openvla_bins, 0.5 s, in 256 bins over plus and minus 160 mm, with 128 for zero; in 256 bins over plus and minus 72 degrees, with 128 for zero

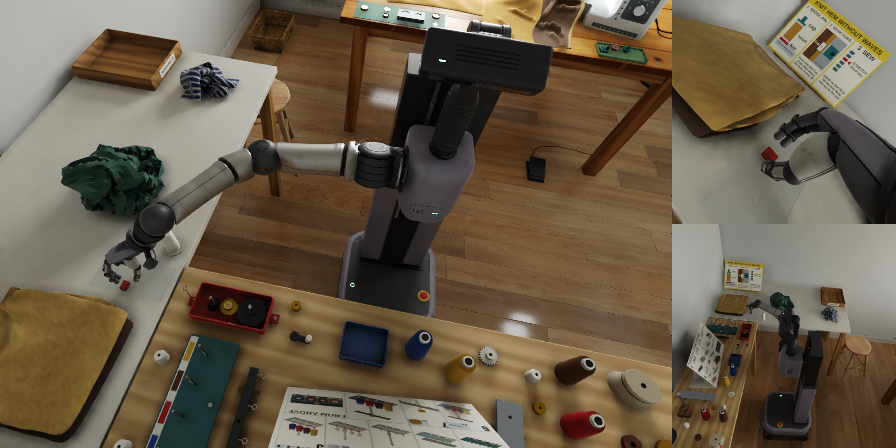R -508 131 948, -12 76 64, -99 -3 -15, 28, tips 12 19 105, 20 60 105, 5 60 106, -8 34 56. Base. Camera 1728, 6 -55 -83

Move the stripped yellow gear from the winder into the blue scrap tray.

165 123 109 139 102 107 92 128 128 128 128 128 128 128 128 128 128 128 128 128 128 128
